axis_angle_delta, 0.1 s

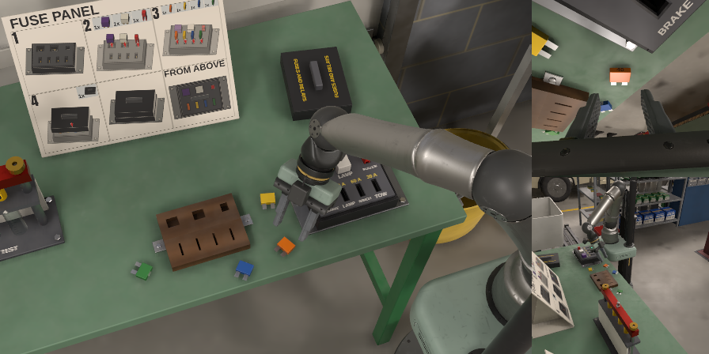R 281 414 880, -31 40 -87, -80 -60 0, 47. Camera -322 696 2161, 48 -18 -86, -32 -95 2

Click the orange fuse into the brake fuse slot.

position: 0.0 0.0 -0.2; rotation: 0.63 0.27 -0.73 0.1
